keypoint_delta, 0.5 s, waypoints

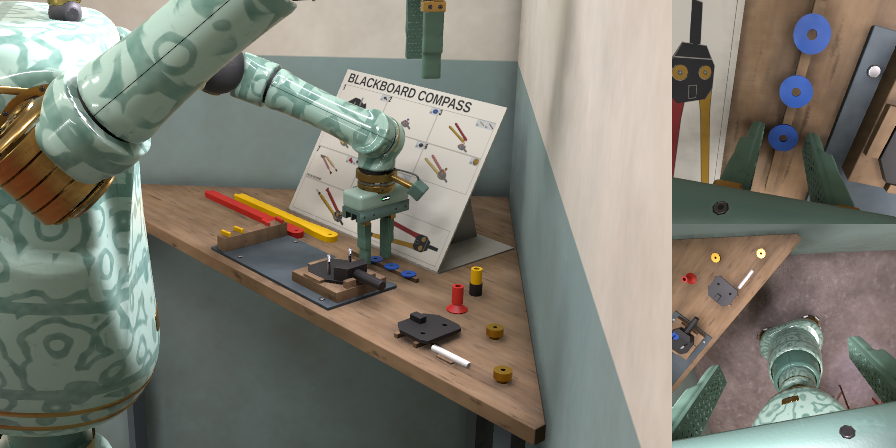R 100 218 1172, 0 100 0, 8 0 -100, 110. L 70 642 1636, 0 100 1, -77 1 -64, 36. Base. Camera 662, 0 34 94, 100 0 0

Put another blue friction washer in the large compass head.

R500500500 L501500500514500513485500489 B500500500
